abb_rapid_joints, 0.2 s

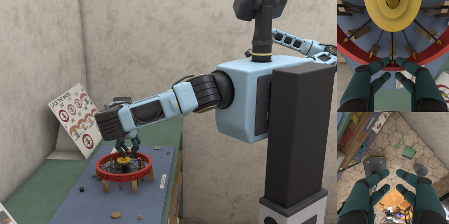R joints 112 88 -85 127 -72 111 -48, 332 -340 333, 0 0 -100, 1 -100 0, 13, tips 19 -14 131, 19 15 131, -19 15 131, -19 -14 131. L joints 59 57 -71 98 -107 71 88, 513 243 91, 17 -16 -97, 66 75 -1, 10, tips 19 13 131, 19 -13 131, -19 -12 131, -19 12 131. Torso joints 754. Base. Camera -688 904 683, 77 -56 -30, -59 -81 -2
T_ROB_R: MoveAbsJ [112.2,88.2,-85.1,127.1,-72.3,110.8,-48.1], vmax, fine, tool0;
T_ROB_R: g_MoveTo 12.8;
T_ROB_R: Set_thumb [19.0,-14.4,130.7];
T_ROB_R: Set_index [18.6,14.5,131.0];
T_ROB_R: Set_middle [-18.6,14.7,130.6];
T_ROB_R: Set_ring [-18.6,-14.0,130.7];
T_ROB_L: MoveAbsJ [58.6,56.7,-70.6,98.3,-106.6,71.4,88.2], vmax, fine, tool0;
T_ROB_L: g_MoveTo 9.7;
T_ROB_L: Set_thumb [18.8,12.8,131.2];
T_ROB_L: Set_index [18.6,-13.1,131.1];
T_ROB_L: Set_middle [-18.6,-12.2,130.7];
T_ROB_L: Set_ring [-18.6,12.3,130.9];
Set_torso [753.8];
Set_base [0.0,0.0,0.0];

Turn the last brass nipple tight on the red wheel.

T_ROB_R: Set_thumb [19.1,-13.7,130.8];
T_ROB_R: Set_index [18.6,14.1,131.0];
T_ROB_R: Set_middle [-18.6,13.8,130.5];
T_ROB_L: MoveAbsJ [58.6,56.1,-70.3,96.6,-105.1,71.4,87.2], vmax, fine, tool0;
T_ROB_L: g_MoveTo 3.8;
T_ROB_L: Set_thumb [18.8,9.8,129.2];
T_ROB_L: Set_index [18.6,-7.1,129.1];
T_ROB_L: Set_middle [-18.6,-7.2,128.7];
T_ROB_L: Set_ring [-18.6,7.3,128.9];
